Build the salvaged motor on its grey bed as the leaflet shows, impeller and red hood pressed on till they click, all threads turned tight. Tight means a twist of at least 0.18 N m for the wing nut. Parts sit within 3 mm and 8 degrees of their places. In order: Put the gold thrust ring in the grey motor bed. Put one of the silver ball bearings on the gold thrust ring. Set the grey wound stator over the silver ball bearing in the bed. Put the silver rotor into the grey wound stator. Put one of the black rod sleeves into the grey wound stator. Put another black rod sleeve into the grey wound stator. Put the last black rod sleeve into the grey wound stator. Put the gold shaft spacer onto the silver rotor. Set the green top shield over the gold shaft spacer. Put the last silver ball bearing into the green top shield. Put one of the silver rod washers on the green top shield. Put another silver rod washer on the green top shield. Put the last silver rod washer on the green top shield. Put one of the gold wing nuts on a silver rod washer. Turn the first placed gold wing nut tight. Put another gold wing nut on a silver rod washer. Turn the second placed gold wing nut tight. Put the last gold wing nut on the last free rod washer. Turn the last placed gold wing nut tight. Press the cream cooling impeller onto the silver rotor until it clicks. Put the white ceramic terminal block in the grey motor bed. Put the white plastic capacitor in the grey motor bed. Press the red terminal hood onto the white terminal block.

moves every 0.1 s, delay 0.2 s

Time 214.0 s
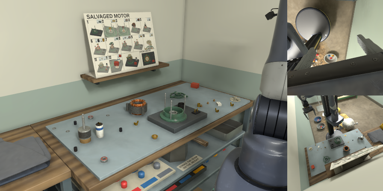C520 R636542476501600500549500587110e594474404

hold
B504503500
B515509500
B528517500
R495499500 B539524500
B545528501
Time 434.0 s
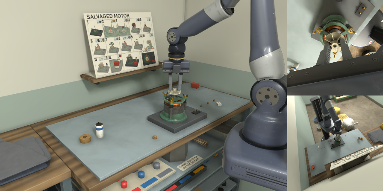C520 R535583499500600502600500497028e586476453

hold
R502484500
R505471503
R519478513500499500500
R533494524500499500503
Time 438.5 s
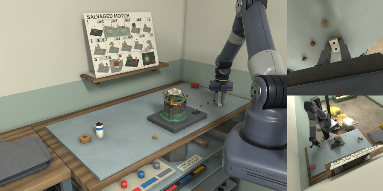C520 R602621548500600501600500506020e604496496

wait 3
R494493494500490500500
R488487488500480500500
R483486483501473500500
R482490481500470500500
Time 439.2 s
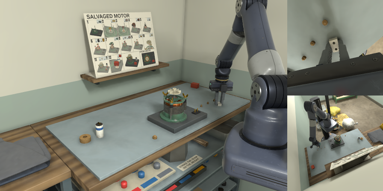C520 R601620547500600501599500511019e603495495

R481491481500469500500
R481491481500469500500
R481490481500468500500
R481490481500468500500
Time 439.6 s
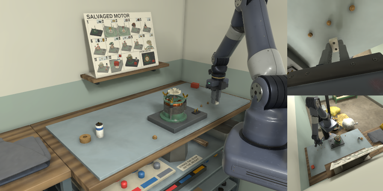C520 R593615539500600501585499552019e600490488

R482491481500469500500
R481491480500468501500
R481491480499468501500
R482491481499469500500
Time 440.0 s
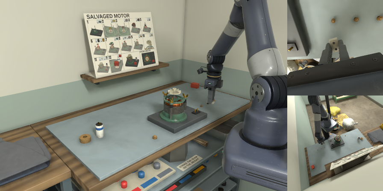C520 R585611531500600502552499586019e596485481

R481490481500468500500
R481491481500469500500
R481491481500469500500
R481491481500468500500
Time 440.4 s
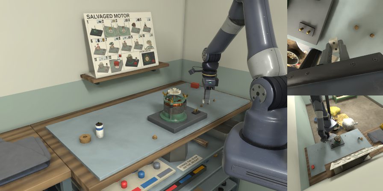C520 R577607523499600500506500600019e593482474

R482490481500468501500
R482492481500469501500
R485498484500474500500
R488504488500480500500
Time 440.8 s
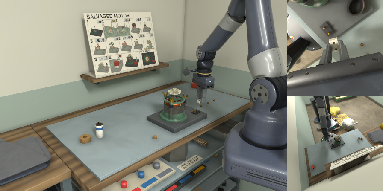C520 R568603515499600500459499591019e591479467

R493504493499488500500
hold
R500500500500500501500
hold
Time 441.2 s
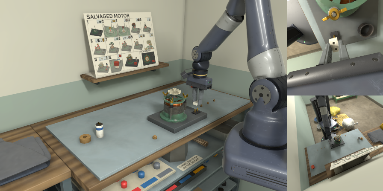C520 R563604509499600500433500574019e589479465

R501500500
R501501500
R500505500500501499500
R500510500501501499500
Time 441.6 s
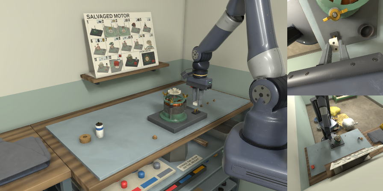C520 R563604510498600500433499574019e589479465

R500512500501501499500
R501510500
R501507500500501500500
R501506500
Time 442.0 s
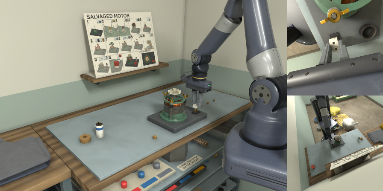C520 R563608510500600500434500575019e587480467

R500509500
R500512500
R500509500
hold
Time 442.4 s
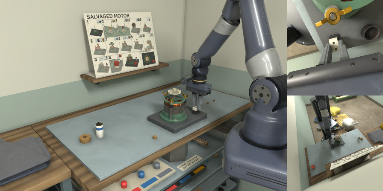C520 R563611510500600500434500575019e586482470

R501500499
hold
hold
hold
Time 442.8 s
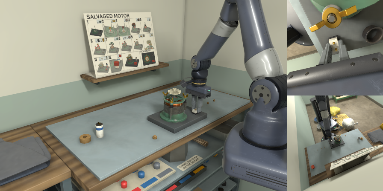C520 R563614510500600500434500575019e585483472

R501499500500500500510
R501499500500500500509
hold
R500500500
hold
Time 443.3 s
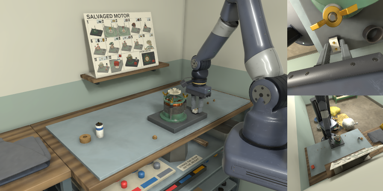C520 R563613510500600500434499575029e585483472

hold
R500482499
R500464500
R499452500
R497449499
